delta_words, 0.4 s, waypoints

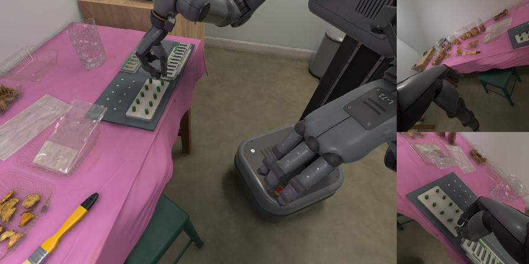R -111 400 547, 27 96 -4, -96 27 5, 3, tips 17 37 123, 24 57 125, 6 57 124, -13 40 66. L 153 270 162, 0 100 0, 93 0 37, 96, tips 17 13 122, 29 -106 123, 6 -107 125, -18 -107 121. Camera 1206, 0 78 62, 100 -1 0

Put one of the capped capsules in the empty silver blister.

R left 2 tipnear 2 ccw 27 tipleft 6 open 11t500495500i501505500m500505501r500500501 L right 0
